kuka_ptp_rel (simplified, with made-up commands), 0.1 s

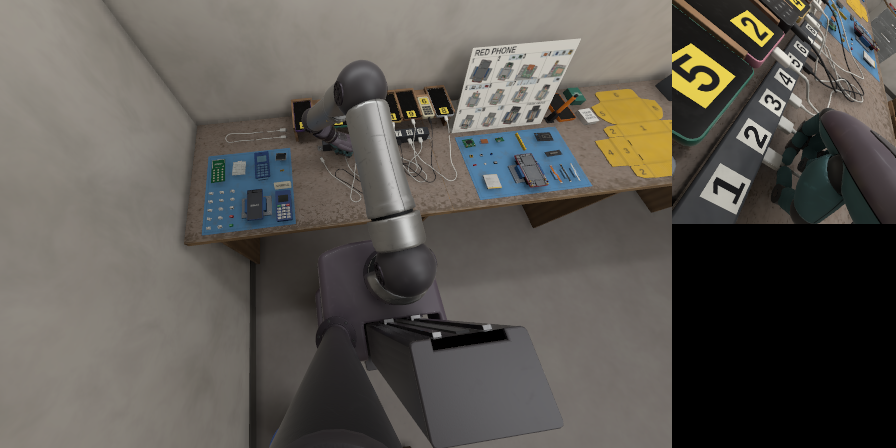R joints -9 67 11 72 127 -64 -42, 607 32 15, 0 0 -100, 0 -100 0, 0, tips 17 38 106, 19 55 107, 6 44 68, -10 40 60, -22 40 54. Torso joints 733. Base. Camera -3 147 793, 36 -5 -93, -13 -99 0

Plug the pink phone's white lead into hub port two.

PTP_REL {A1 -0.04, A2 -0.09, A3 -0.06, A4 0.14, A5 0.03, A6 0.07, A7 0.06}
GRIP(14.9)
SET_thumb({thumb_x 0.6, thumb_y -2.3, thumb_z 0.2})
SET_index({index_x -0.2, index_y 2.4, index_z -1.0})
SET_base({forward 0.4, left 0.1, turn_left -0.01})
